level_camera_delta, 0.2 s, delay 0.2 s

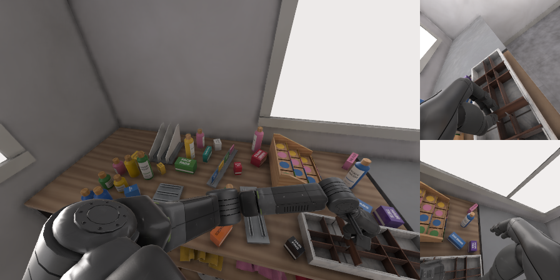R 504 195 227, 0 100 0, 67 0 74, 96, tips 15 -12 123, 21 106 124, 4 106 125, -13 107 122, -28 104 102. L 447 555 217, 8 100 0, -99 8 13, 0, tips 14 -39 124, 24 -51 126, 5 -53 125, -10 -43 56, -22 -42 51. Base. Head 42 36. Camera 643, -1 60 80, 100 1 0

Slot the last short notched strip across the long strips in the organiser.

R500500500 L501506498501501500500t503480492i497511495m500508496r500501500l501501501 B500500500
